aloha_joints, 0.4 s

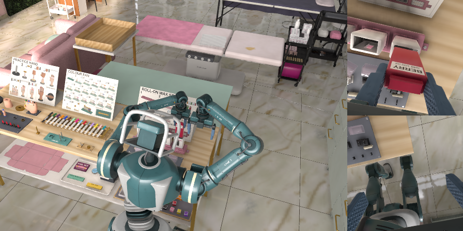R joints 152 42 -109 109 -40 100 -117, 311 -166 390, 0 0 -100, 0 -100 0, 110. L joints 98 6 -85 60 -86 99 -125, 546 10 208, 1 0 -100, 0 -100 0, 49. Torso joints 351. Base. Camera -857 -374 1466, 74 23 -63, 32 -95 4
[1.717, 0.099, -1.483, 1.039, -1.501, 1.726, -2.190, 0.45, 2.661, 0.734, -1.908, 1.905, -0.697, 1.741, -2.035, 1.00, 0.351, 0.000, 0.000, 0.000]

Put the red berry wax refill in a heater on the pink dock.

[1.704, 0.104, -1.493, 1.062, -1.513, 1.712, -2.176, 0.38, 2.661, 0.734, -1.908, 1.905, -0.697, 1.741, -2.034, 1.00, 0.351, 0.000, 0.000, 0.000]
